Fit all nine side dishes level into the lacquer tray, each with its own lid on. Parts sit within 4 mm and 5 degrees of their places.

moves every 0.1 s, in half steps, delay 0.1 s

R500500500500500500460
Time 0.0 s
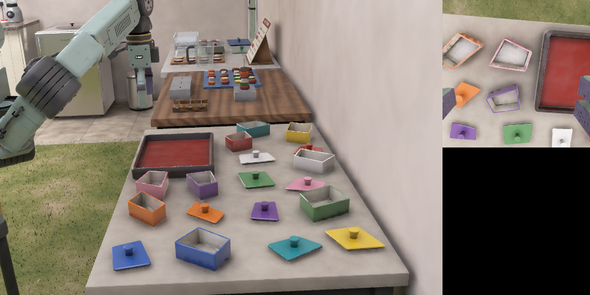C521 R449584566500600500490500600120e417555488

R501500498500504500460
R502500494500512500460
R506500487500526500460
R508500481500538500460
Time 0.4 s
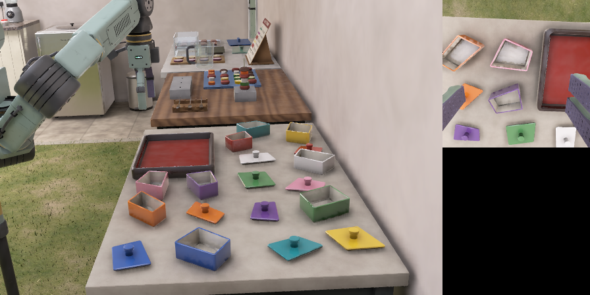C521 R449584565500600500496500600102e416555488

R509500474500550500460e489506485
R510500469500562500460e484504484
R514500467500568500460e477496484
R514500465500570500460e482500485
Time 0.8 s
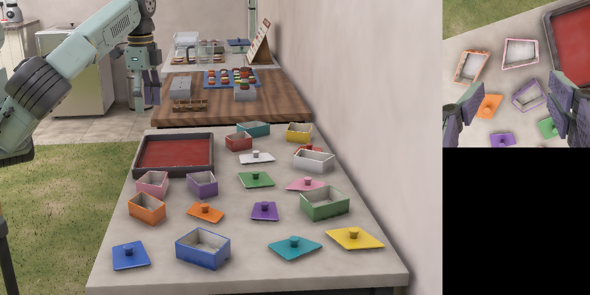C521 R452584560500600500534500594065e413555485

R514500465500570500467e479500485
R514500465500568500500e484506484
R512498466500570500500e485504487
R512500466500570500500
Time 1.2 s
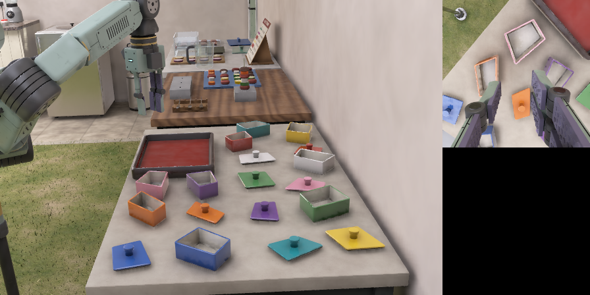C521 R454584552500600500575500566029e408554482

R514502465498570499500e481496489
R514500465498570499500e486500489
R512500466500570500500e495512488
R514500465500570500500e490508490
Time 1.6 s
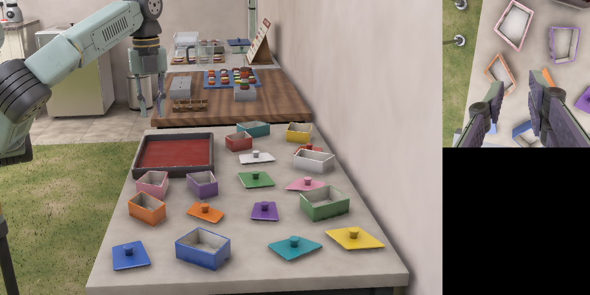C521 R457584545500600500598500521028e405554479

R512500466500568500500e486502491
R512500466500568500500e490506490
R512500466500570500500e492506491
R514500465500570500500e498512490
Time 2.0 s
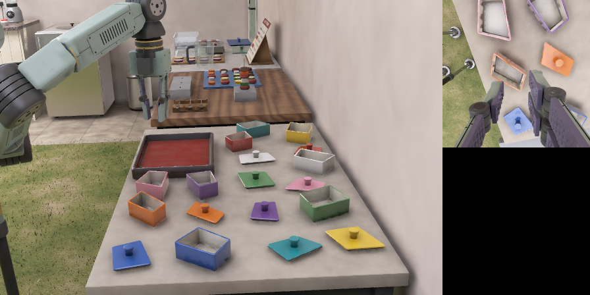C521 R460584538500600500596500471028e403556477

R514500465500570500500e494508492
R514500465500570500500e495508493
R512500466499570502500e492502494
R512500466500570500500e492502494
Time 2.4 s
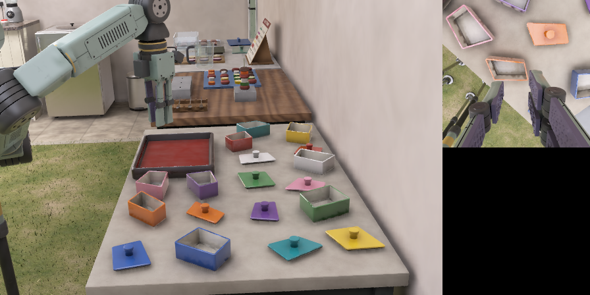C521 R463584531500600500570500428028e401558475

R512500466498568499500e489502494
R514500465498570499500e494506495
R514500467500568500500e494502495
R515502466500570500500e495504493
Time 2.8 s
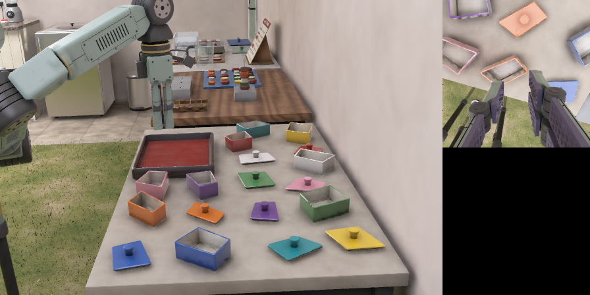C521 R465584524500600500527500404028e400559474

R514500465500570500500e498508493
R514502465500570500500e497508495
R512502466500570500500e495502496
R512504466497570500500e495504496
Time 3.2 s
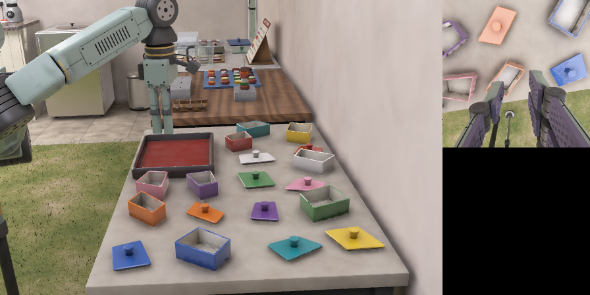C521 R468584516500600501477501403028e399560472

R512506466497570500500e493500496
R514508465500570500500e494504495
R514508465500570500500e495506493
R514512465500570500500e495508493
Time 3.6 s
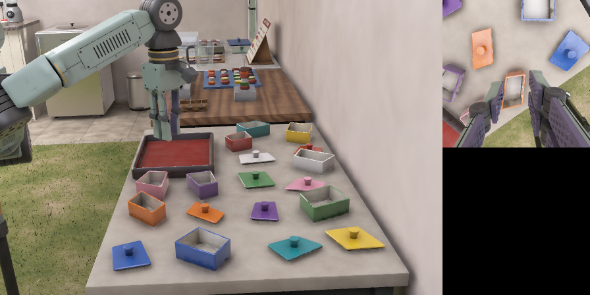C521 R471585509500600500433500426028e398560471

R512516466500570500500e491502495
R514518465498570499500e492506494
R512520466498568499500e494504495
R515526466500570500500e491502495
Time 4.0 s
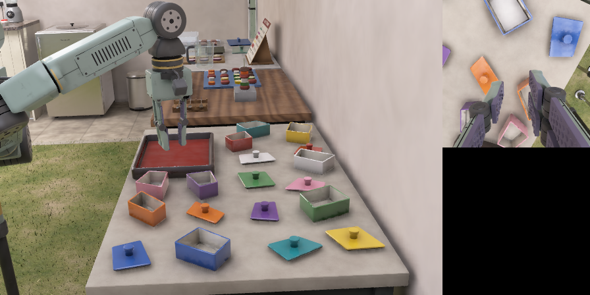C521 R473588502500600500405500468028e396562470

R512532466500570500500e494510492
R512538466500570500500e495514491
R512550466500568500500e490514490
R512560466500566500500e490512490
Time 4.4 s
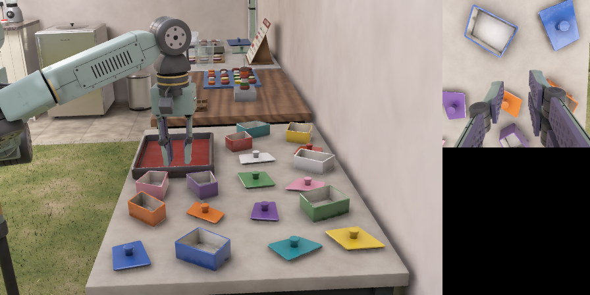C521 R476596495500600501402500518028e395564469

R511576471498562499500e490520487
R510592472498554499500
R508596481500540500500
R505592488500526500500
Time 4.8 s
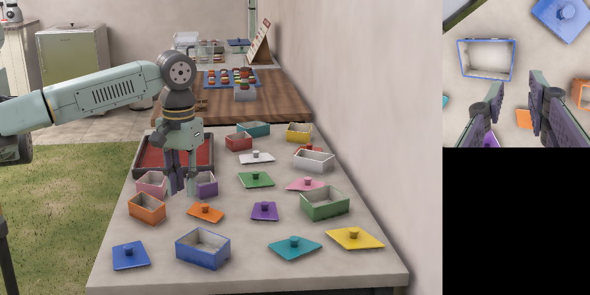C521 R478613489500600500417500556028e393568466

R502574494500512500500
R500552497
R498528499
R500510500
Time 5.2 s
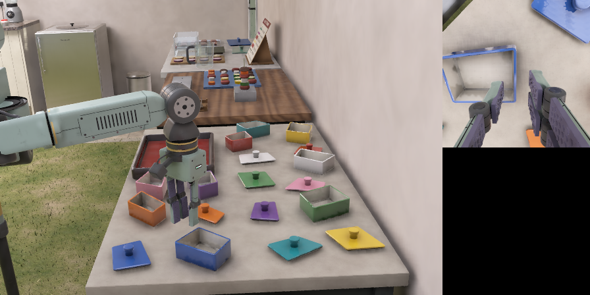C521 R479627488500600500422499563028e392574463

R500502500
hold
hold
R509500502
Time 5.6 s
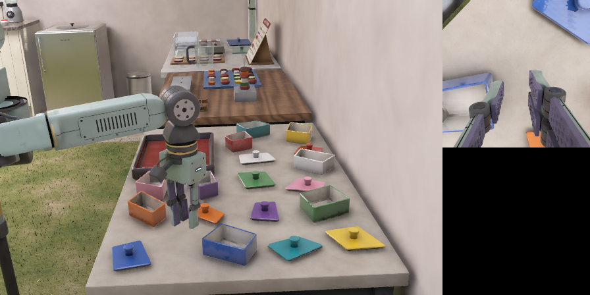C521 R479627487500600500422500563028e392574463

R520500504500498500500
R538500508500494500500
R555500512500490500500
R557500513500490500500
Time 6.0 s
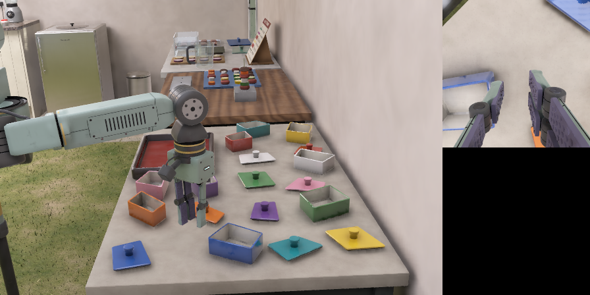C521 R484627488500600500420499561028e396575464

R546500510498494499500
R527500505498496499500
hold
hold
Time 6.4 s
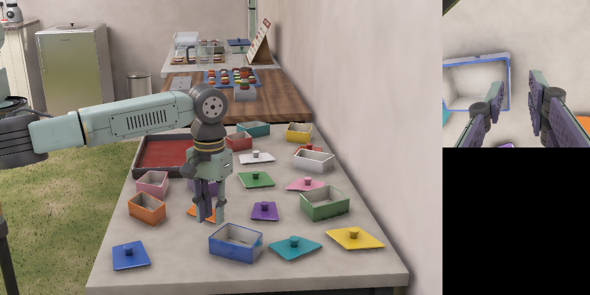C521 R493627490500600500418500557028e405575468

hold
R502500501
R510508503
R519518505
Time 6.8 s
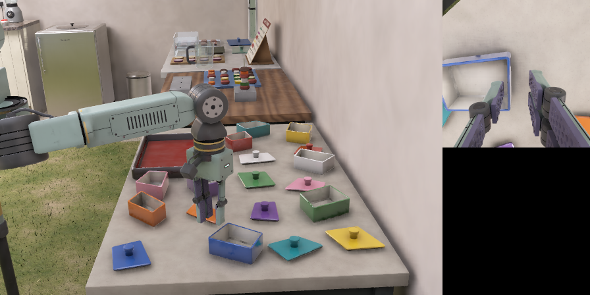C521 R493627490500600500418500557028e405576468

R519534505
R513542503500500500488
R504540501
R500532500501500498472
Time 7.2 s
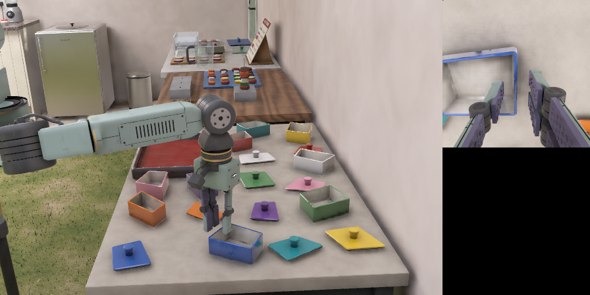C521 R496634491499600500418500557027e409578469

R500518500
hold
hold
hold
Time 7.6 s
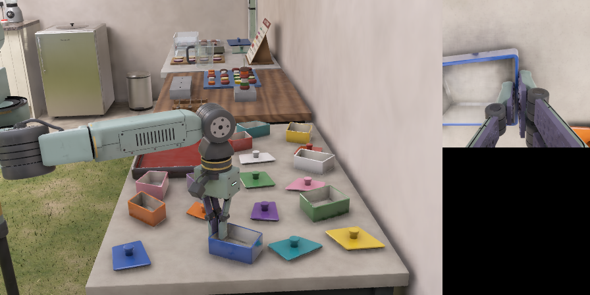C521 R496638491500600500418500557004e408581468

R499488502
R497472503500498500500
R491452514500490500500
R483438530498480499500e495478503
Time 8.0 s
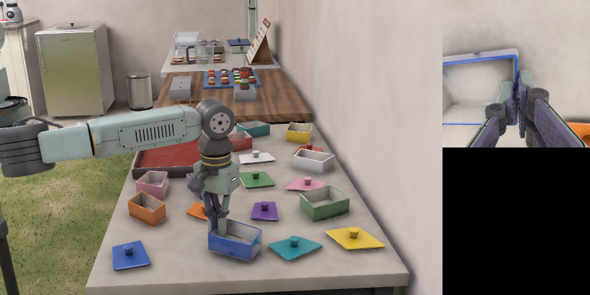C521 R496634492500600501417500556004e408579469

R470440558498462499500
R456452581500448500500
R448468594499438502500
R444480602499434502500
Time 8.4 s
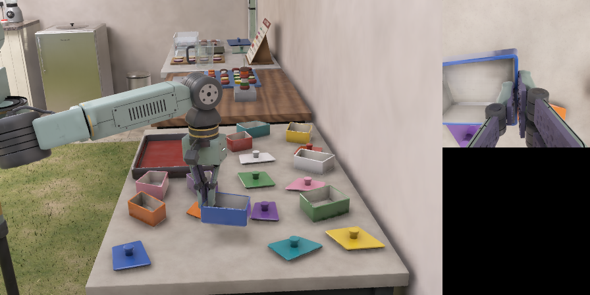C521 R489623505501600500404501529004e406575469

R443490606502432501500
R442496608502430501500
R444498605502430501500
R443500606502430501500
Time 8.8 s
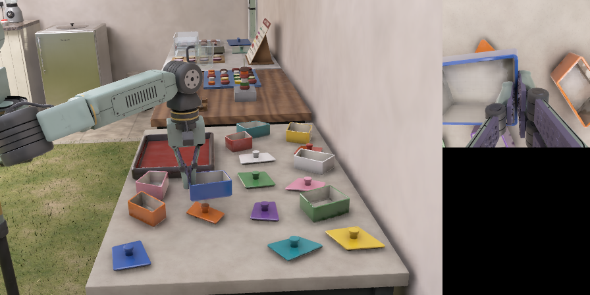C521 R477621526500600500402500481004e407573470

R443500606502430501500e537514518
R442500608502430501500
R443498606500432500500
R444500605500432500500
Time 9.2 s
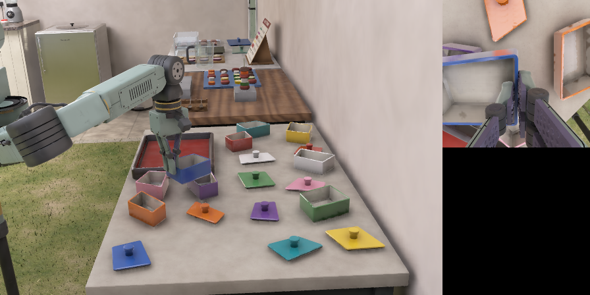C521 R465621548500600499423500436004e414575474

R443500606502432501500
R443502606502432501500
R444502605503432500500e562510560
R447506599503434500500
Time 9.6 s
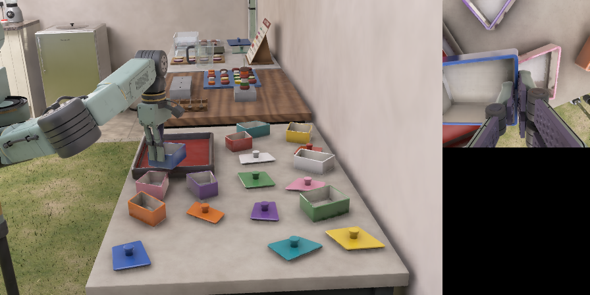C521 R454622570500600499463499407004e425574484

R454510587502444501500
R464512569502456501500
R478516542502474501500
R490520518503488500500
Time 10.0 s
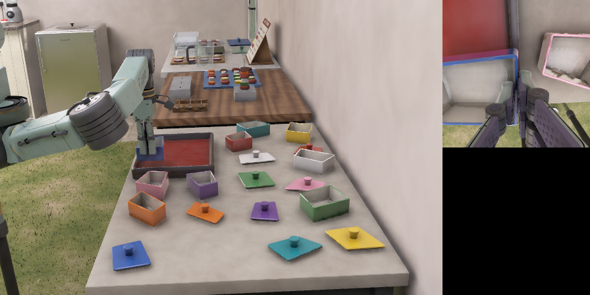C521 R445624586500600499499499400004e437576497

R496514505
hold
hold
hold
R500508500
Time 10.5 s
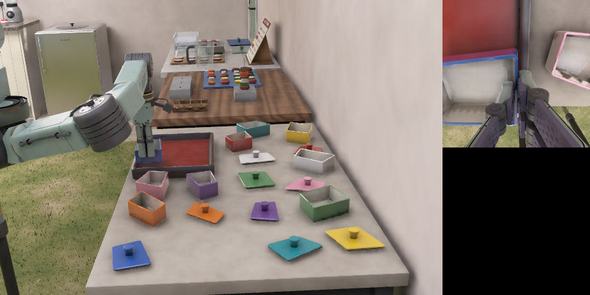C521 R444626588500600500502500400004e438577498

R500518500
R500524500
R498526499
R498524499
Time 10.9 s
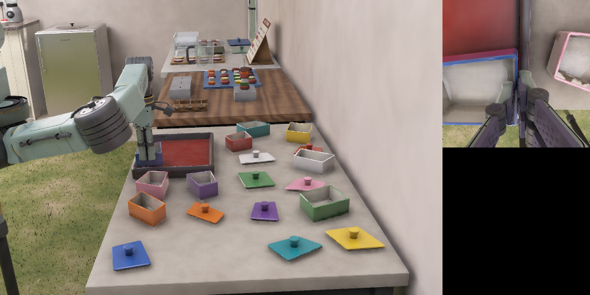C521 R444629588500600500502500400004e438579498

R500520500
R500510500
R500504500500500500514
hold
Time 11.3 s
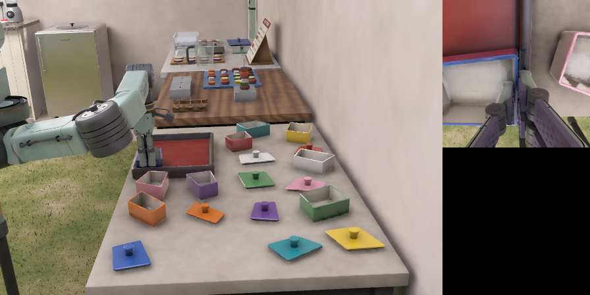C521 R444634588500600500502500400004e439580497

hold
hold
hold
hold
